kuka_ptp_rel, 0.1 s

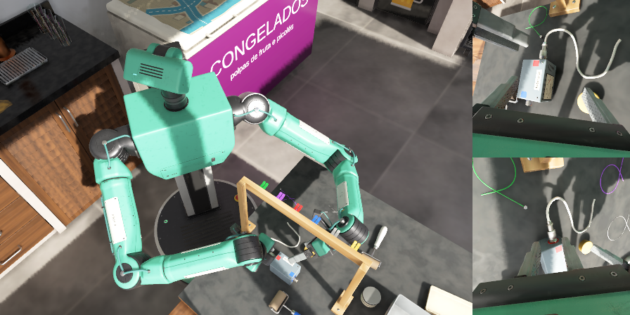R joints 66 6 -66 91 -99 92 -131, 505 138 889, -20 35 -91, -46 79 40, 35. L joints 39 46 -29 100 -80 99 -117, 534 248 879, -21 -63 -75, -43 75 -50, 107. Torso joints 561. Base. Camera 939 -44 2047, -58 15 -80, 32 94 -6

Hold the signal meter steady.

R: PTP_REL {A1 -1.03, A2 0.32, A3 0.45, A4 -0.18, A5 0.40, A6 -1.12, A7 -0.93}
L: PTP_REL {A1 0.77, A2 -0.93, A3 -0.94, A4 -0.94, A5 -0.45, A6 0.45, A7 0.62}
L: GRIP(104.0)
